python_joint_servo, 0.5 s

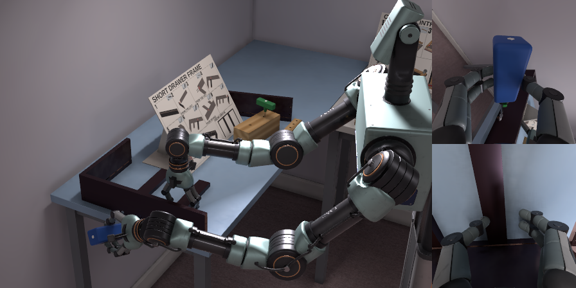R joints 47 -12 51 -9 -100 -153, 625 -123 32, -2 -2 -100, -94 34 1, 50, tips 0 -34 146, 12 33 147, -12 34 146. L joints 37 2 67 36 -56 123, 764 153 122, 72 -46 -53, 26 -52 81, 35, tips 0 29 146, 12 -23 144, -12 -23 144. Torso joints 736. Base. Camera 264 1552 1270, 13 -85 -51, -99 -15 0
right.servo_j([0.820, -0.217, 0.898, -0.162, -1.749, -2.662])
right.gripper.move(0.050)
right.move_thumb(0.000, -0.034, 0.146)
right.move_index(0.012, 0.033, 0.147)
right.move_middle(-0.012, 0.034, 0.146)
left.servo_j([0.641, 0.043, 1.174, 0.635, -0.976, 2.140])
left.gripper.move(0.035)
left.move_thumb(0.000, 0.029, 0.146)
left.move_index(0.012, -0.023, 0.144)
left.move_middle(-0.012, -0.023, 0.144)
torso.move(0.736)
base.move(0.000, 0.000, 0.000)

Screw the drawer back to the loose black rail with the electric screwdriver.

right.servo_j([0.871, -0.197, 0.711, -0.111, -1.706, -2.655])
right.gripper.move(0.056)
right.move_thumb(0.000, -0.040, 0.148)
right.move_index(0.012, 0.034, 0.147)
right.move_middle(-0.012, 0.034, 0.147)
left.servo_j([0.622, 0.094, 0.923, 0.881, -0.825, 2.206])
left.gripper.move(0.020)
left.move_thumb(0.000, -0.011, 0.128)
left.move_index(0.012, 0.009, 0.128)
left.move_middle(-0.012, 0.010, 0.127)
torso.move(0.734)
